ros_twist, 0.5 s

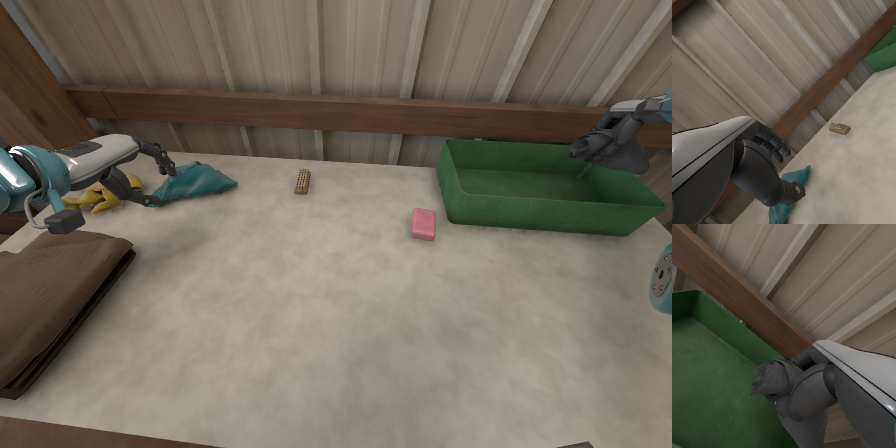R 576 -618 175, 7 -2 -100, 94 -35 7, 15, tips 14 33 124, 21 62 125, 4 63 125. L 570 242 192, 38 -17 -91, -83 37 -42, 41, tips 15 -19 125, 21 -74 125, 4 -74 125. Base. Head -8 48. Camera 180 -11 479, 66 -9 -74, -14 -99 0

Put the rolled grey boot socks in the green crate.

right_twist: {linear: {x: 0.007, y: -0.054, z: -0.071}, angular: {x: 0.03, y: 0.08, z: -0.01}}
right_gripper: {position: 0.000}
right_thumb: {thumb_x: 0.000, thumb_y: 0.000, thumb_z: 0.000}
right_index: {index_x: 0.000, index_y: 0.000, index_z: 0.000}
right_middle: {middle_x: 0.000, middle_y: 0.000, middle_z: 0.000}
left_twist: {linear: {x: 0.000, y: 0.000, z: 0.000}, angular: {x: 0.00, y: 0.00, z: 0.00}}
left_gripper: {position: 0.040}
left_thumb: {thumb_x: 0.000, thumb_y: 0.000, thumb_z: 0.000}
left_index: {index_x: 0.000, index_y: 0.000, index_z: 0.000}
left_middle: {middle_x: 0.000, middle_y: 0.000, middle_z: 0.000}
cmd_vel: {linear: {x: 0.000, y: 0.000}, angular: {z: 0.000}}
head: {pan: 0.00, tilt: 0.00}
